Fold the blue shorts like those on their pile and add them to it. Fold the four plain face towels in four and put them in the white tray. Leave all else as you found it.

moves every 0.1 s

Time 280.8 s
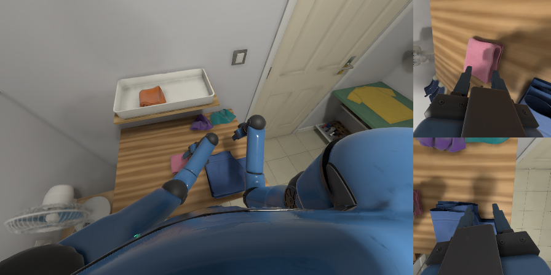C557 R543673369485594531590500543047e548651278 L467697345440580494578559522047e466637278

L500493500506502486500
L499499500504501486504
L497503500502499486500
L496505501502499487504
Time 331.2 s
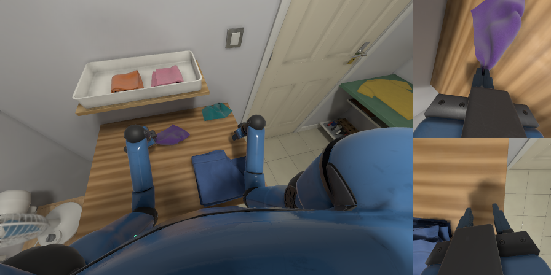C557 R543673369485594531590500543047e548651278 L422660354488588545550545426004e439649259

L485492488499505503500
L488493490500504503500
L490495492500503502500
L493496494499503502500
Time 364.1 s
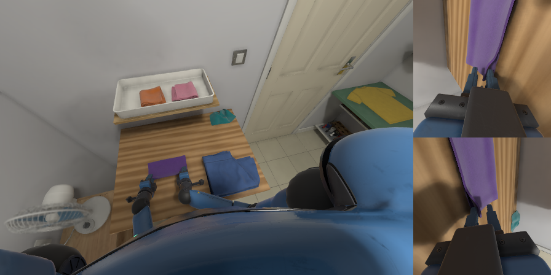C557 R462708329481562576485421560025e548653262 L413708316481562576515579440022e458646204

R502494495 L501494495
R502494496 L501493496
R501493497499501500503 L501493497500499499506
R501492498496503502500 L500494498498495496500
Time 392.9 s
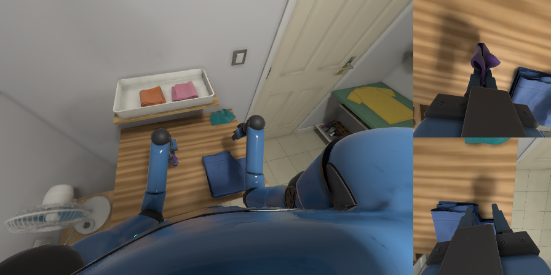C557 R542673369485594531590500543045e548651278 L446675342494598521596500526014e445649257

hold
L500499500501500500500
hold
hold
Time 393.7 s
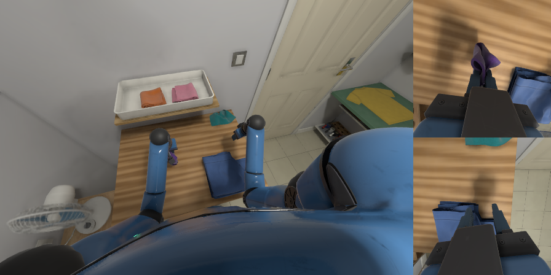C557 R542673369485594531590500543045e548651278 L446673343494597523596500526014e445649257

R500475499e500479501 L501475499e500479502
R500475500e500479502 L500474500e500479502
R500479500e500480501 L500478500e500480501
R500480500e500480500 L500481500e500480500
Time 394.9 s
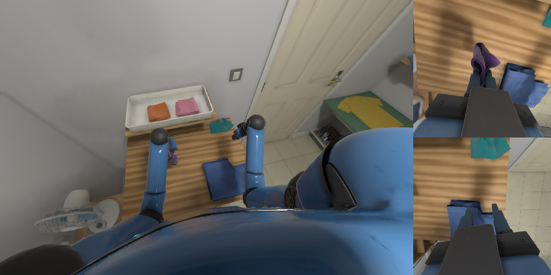C557 R542673368485594531590500543045e547651278 L446673343494597523596500526014e445649257

R500499500
hold
hold
hold
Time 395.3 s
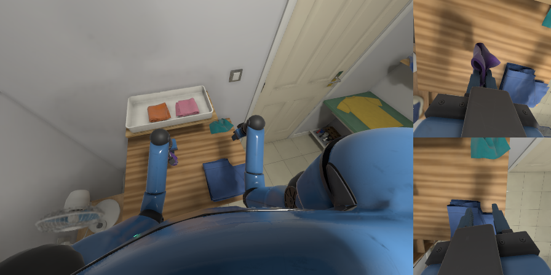C557 R542673368485594531590500543045e547651278 L446674343494597523596500526014e445650257

hold
hold
L500496500501500500500
L500493500502500500500
L500490500504500500500
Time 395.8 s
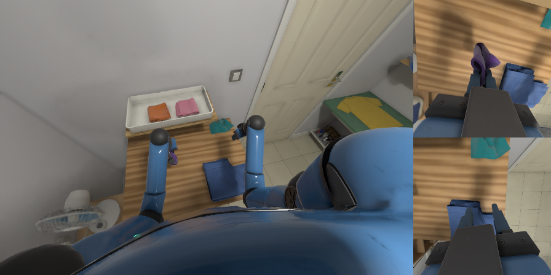C557 R542673369485594531590500543045e547651278 L446672343494597524596499526014e445650257

L500488500505500500500
L501484501506500500500
L501482502506500501500
L500479502507500501500
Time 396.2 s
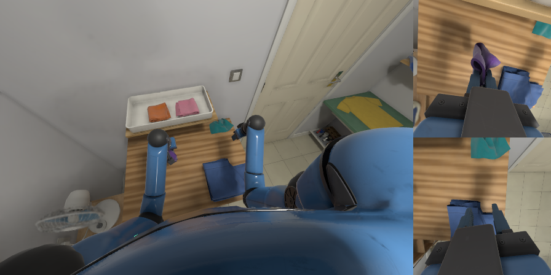C557 R542673369485594531590500543045e548651278 L447666343493594533596498526014e445650255

L500477502509500501500
L501474502510500501500
L501471502510501501500
L500470502510501500500
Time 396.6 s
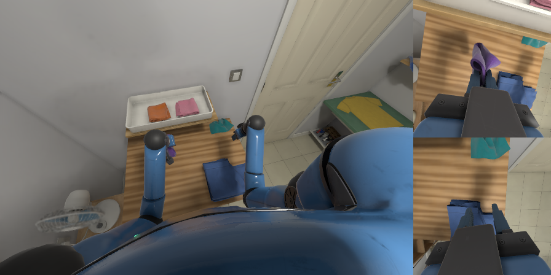C557 R542673369485594531590500543045e547651278 L447654344491589546597496525014e445650254

L500470503510500500500
L500468505509501499500
L500466507508502499500
L499465510507502499500
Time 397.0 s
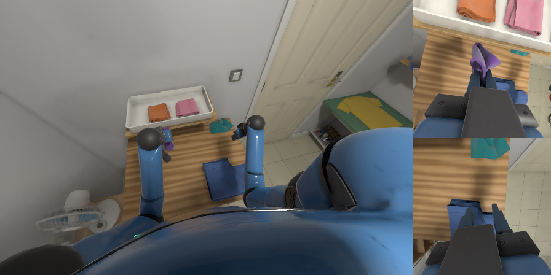C557 R542673369485594531590500543045e547651278 L447640346493581558597492523014e445649257

L499465512507501498500
L498467513507501498500
L498470514507502498500
L497473516507502498500
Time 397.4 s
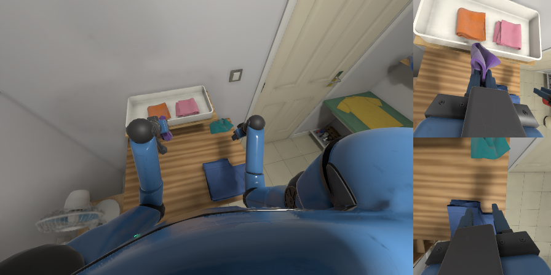C557 R542673368485594531590500543045e547651278 L446626352496575566597487520014e445646267

L497477517507502498500
L497483519504502496500
L497487521500502495500
L496488526498503495500
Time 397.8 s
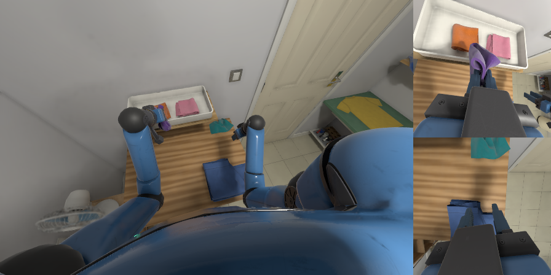C557 R542673369485594531590500543045e547651278 L444618360502572570597481517014e443642276

L495490530497503494500
L493491532498503494500
L493492532498503494500
L494494530498502494500
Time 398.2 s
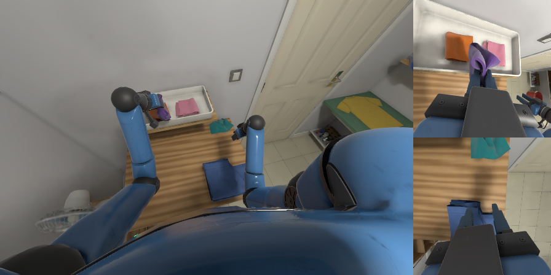C557 R542673368485594531590500543045e547651277 L442614374511574566596474513014e439634288

L494495527498502494500
L495498524496502494500
L496500521493502494500
L496502519492502493500
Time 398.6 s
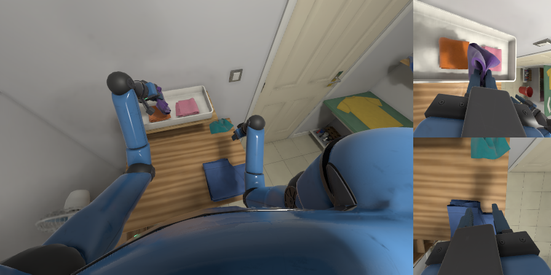C557 R542673369485594531590500543045e547651278 L439613386520577560593466513014e435626297

L496504518491502493500
L496505517491501494500
L496505516491501494500
L496506515491501494500
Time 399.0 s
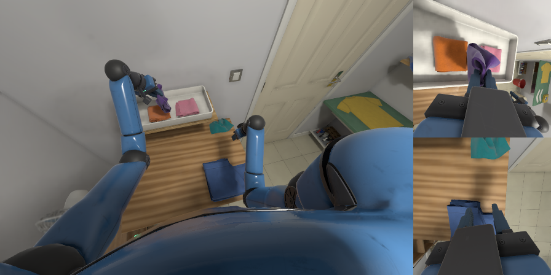C557 R542673368485594531590500543045e548651277 L437616393529583548590459516014e431617304

L497507514491501494500
L498508513492501494500
L498509511493501495500
L498508509494501496500
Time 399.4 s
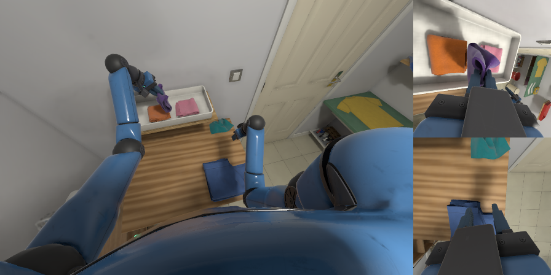C557 R542673368485594531590500543045e547651278 L436619399537585537586454520014e428609310

L498507507495501496500
L498507505496500496500
L499506503496500497500
L499504502497500498500
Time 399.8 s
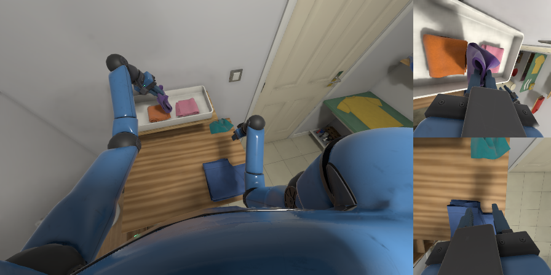C557 R542673368485594531590500543045e548651278 L435623402542585530584451522014e426604312

L499503502498500498500
L500502501
L500501500499500500500
hold
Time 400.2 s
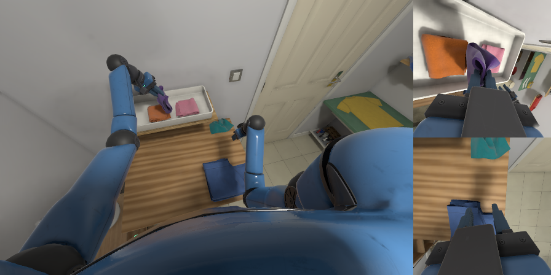C557 R542673368485594531590500543045e548651278 L435624403544585528583450523014e425602313

hold
hold
L500501500500500499500
L500504500
L499506499500500498500
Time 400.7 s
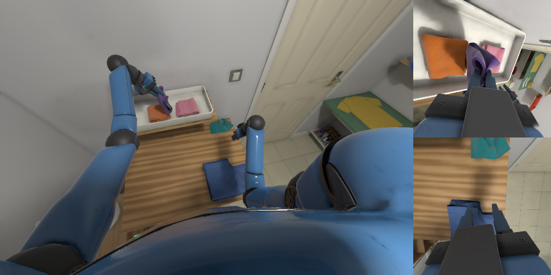C557 R542673369485594531590500543045e547651278 L435625403544585528583449523014e425602313

L498508499499500497500
L496510499499501496500
L495511499500501495500
L495512498500501495500
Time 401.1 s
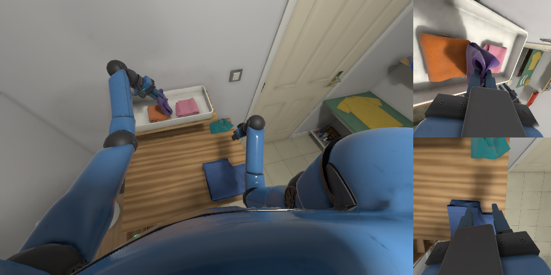C557 R542673368485594531590500543045e547651278 L434629402549583527580445522014e423603312

L495511498499501496500
L494510498500501496500
L493510497500501496500
L493510497499501496500
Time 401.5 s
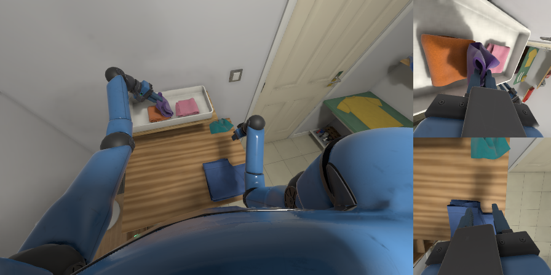C557 R542673368485594531590500543045e547651278 L431634401555580525577440521014e420603311

L492508497500500497500
L490508497500500497500
L490509497500501497500
L490508497500501497500
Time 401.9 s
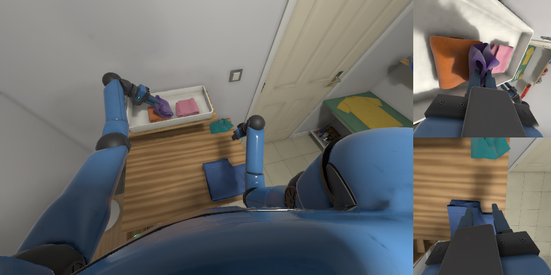C557 R542673369485594531590500543045e548651278 L427638400558577525575437521013e417602311

L491508496499501497500
L490508497500501497492
L490508497500500497500
L492507497500500497500
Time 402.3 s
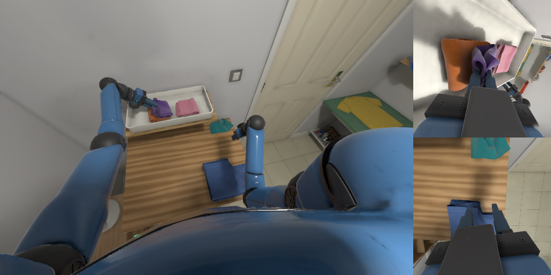C557 R542673368485594531590500543045e547651278 L423642399562575524572434520013e414601310

L493505498500501498500
L494503498500501498495
L496502499
L499502499500500499495
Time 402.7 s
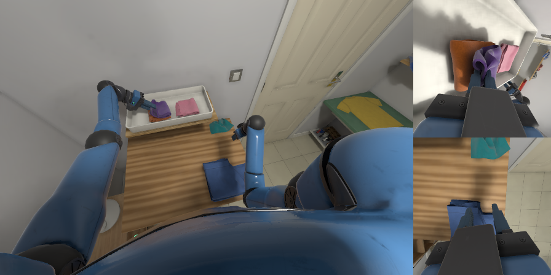C557 R542673369485594531590500543045e548651278 L420644398564573523571432520012e412598311

L500500500
hold
hold
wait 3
L499499499
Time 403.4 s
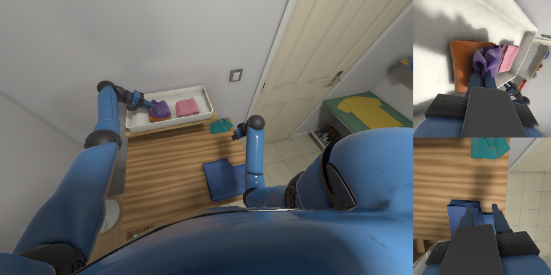C557 R542673369485594531590500543045e548651278 L420644398564573523570432520013e412598311

L497499499
L497500499
L497499499500500500510
L498498499500500500508
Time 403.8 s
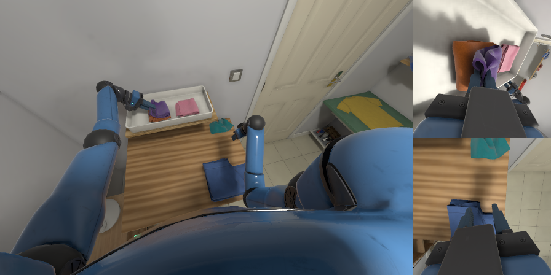C557 R542673369485594531590500543045e548651278 L419644398564573523570432520013e411598311

L499497499500500500521
L500497499
L500497500
L500498500
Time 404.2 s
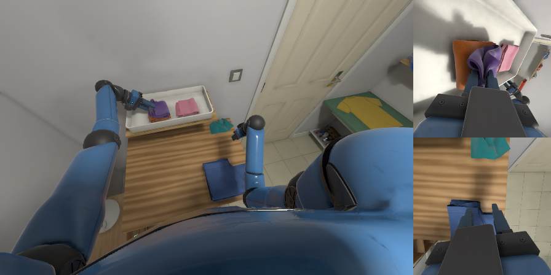C557 R542673369485594531590500543045e548651278 L419643398564573523571432520022e411598311

hold
L499498499
L498497499
L497495498
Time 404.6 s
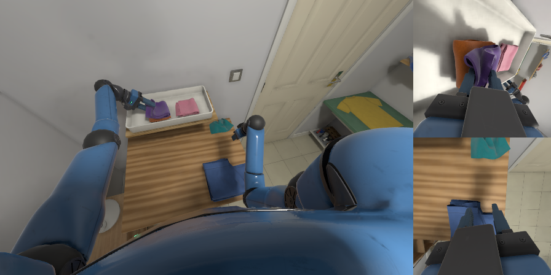C557 R542673368485594531590500543045e548651278 L418643398564573523570432520034e411598310

L496493498500500500503
L495492498
L494490498500500500504
L493490497
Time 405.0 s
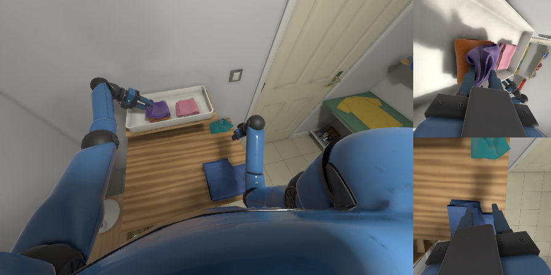C557 R542673369485594531590500543045e548651278 L416639397564573523570432520034e410598310

L492490497500500500504
L490490497
L489489497
L489490496
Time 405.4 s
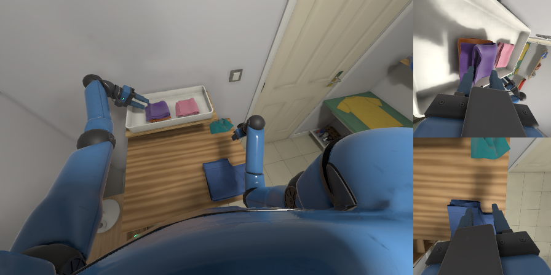C557 R542673369485594531590500543045e547651278 L412635396564573523570432520038e407596310

L490490497
L492490498502499503500
L496490499505498506500
L499491497507497509500
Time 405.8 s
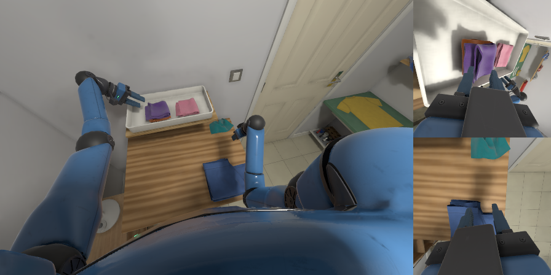C557 R542673368485594531590500543045e548651278 L408631395561575527573434518038e407599308

L500490495508496512500
L501490492509496513500
L502490490509496513500
L503490487509496512500
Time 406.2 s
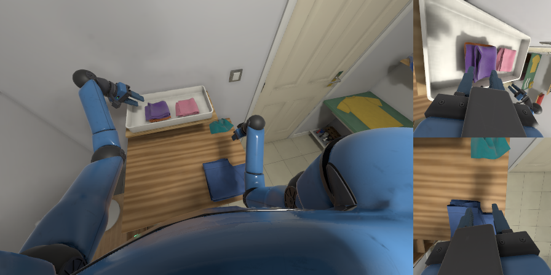C557 R542673369485594531590500543045e547651278 L408626392543581540584448516038e412613302

L503489486509496512500
L503490486508496511500
L503492488506497509500
L503494491504498506500
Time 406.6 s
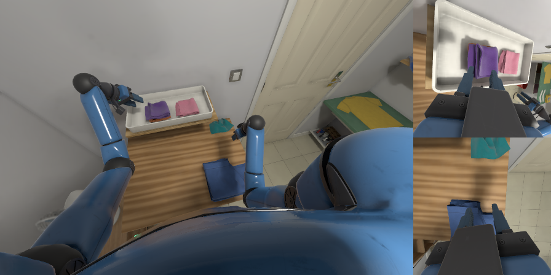C557 R542673369485594531590500543045e547651278 L410622386527581552591460515038e418622296

L502496494503499504500
L501498497
L500499499500500501500
hold
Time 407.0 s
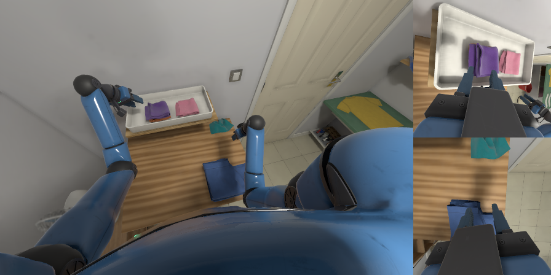C557 R542673369485594531590500543045e547651278 L410621384523581554592464516038e419624295

hold
L503501503499500500500
L506502506497500500492
L509505509494500500500
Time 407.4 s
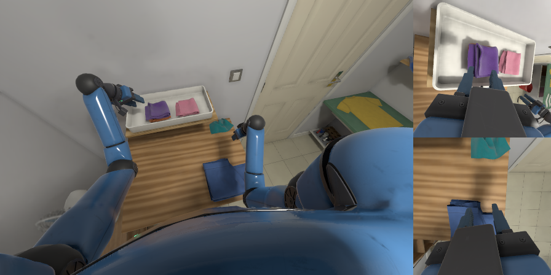C557 R542673369485594531590500543045e548651278 L412621385523582553592464516038e420623296

L510508512491501500500
L512510514490501500500
L511512514490501501500
L511513513491501501492
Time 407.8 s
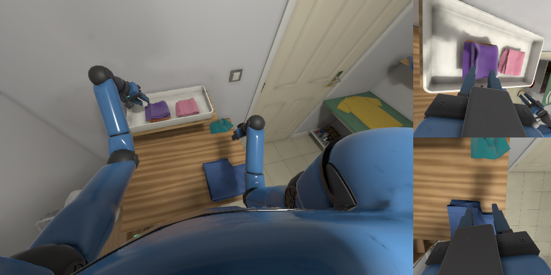C557 R542673368485594531590500543045e547651277 L416626391523589540592467520030e422616303

L510514512491500500500
L509515510491500500492
L508517510491501501500
L508520510492501501494
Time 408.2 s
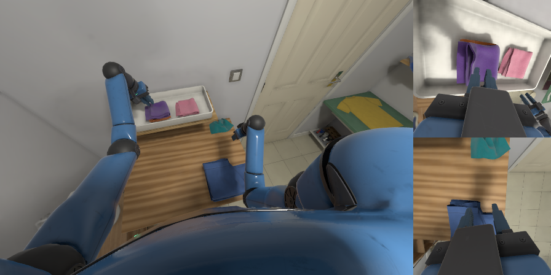C557 R542673369485594531590500543045e547651278 L420632396523593528592470523014e424608309

L508523510493501501500
L506524508493501501500
L505523507493501501497
L504518505494500501500
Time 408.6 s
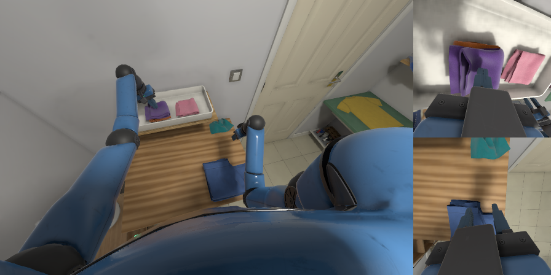C557 R542673368485594531590500543045e547651278 L423644400523596515593474525000e426599314

L503512503496500501500
L501506501
hold
hold
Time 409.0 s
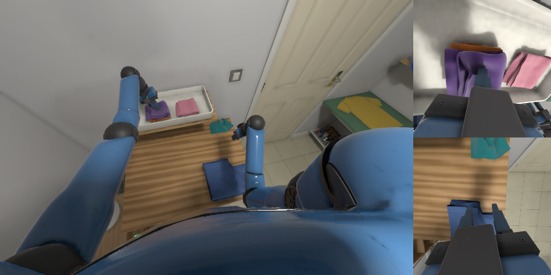C557 R542673368485594531590500543045e547651278 L424647401522597511594476526000e426595316

hold
hold
hold
L500501500
hold
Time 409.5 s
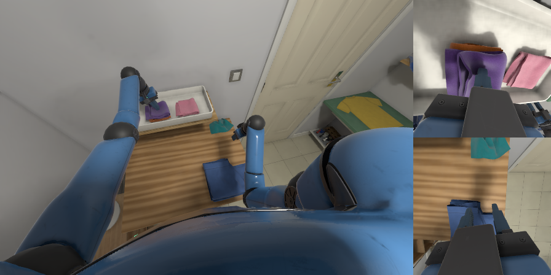C557 R542673368485594531590500543045e547651278 L424648401522597511594476526000e426595316

hold
hold
L500500499
hold
L499501500
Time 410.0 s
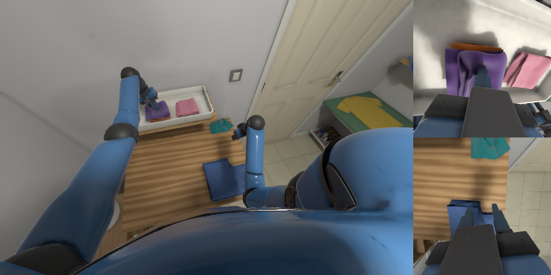C557 R542673369485594531590500543045e547651278 L424648401522597511594476526000e426596316

L498500499
L496500499
L496501499
L496500499
